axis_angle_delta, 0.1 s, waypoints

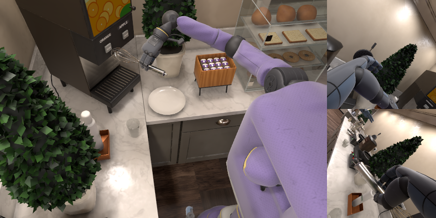R 437 -544 1314, 37 10 -92, 60 73 32, 13, tips 17 25 105, 26 54 107, 7 54 107. L 453 81 1416, 19 -98 -11, -98 -18 -5, 83, tips 17 11 104, 26 -92 107, 7 -92 107. Camera 490 229 1996, -10 -62 -78, -99 15 1

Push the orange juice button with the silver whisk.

right position: 0.7 -0.8 0.1; rotation: -0.71 -0.70 0.00 2.4; gripper: 0.0; thumb: 0.3 2.8 -1.2; index: 0.0 -2.1 -1.2; middle: 0.0 -1.2 -0.6
left position: 0.0 0.0 0.0; rotation: -0.74 -0.67 0.04 0.1
